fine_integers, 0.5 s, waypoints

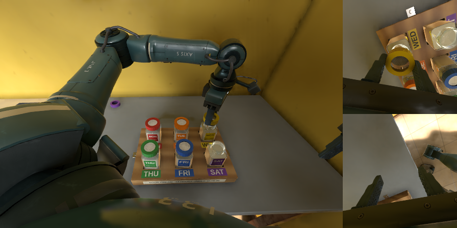R 429 -145 167, 0 -1 -100, -89 -45 1, 70. L 439 161 141, 0 2 -100, -99 -14 0, 51. Base. Head 40 41. Camera 94 54 444, 58 48 -66, 64 -77 0
42895,-14480,16728,26743,-16369,-2,7003,43946,16079,14088,-23574,20536,263,5099,0,0,0,6983,7174

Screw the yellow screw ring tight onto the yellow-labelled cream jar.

42883,-14483,16759,26746,-16371,4,7003,44029,16042,15479,-12233,28715,153,4143,-7,-2,2,6981,7173
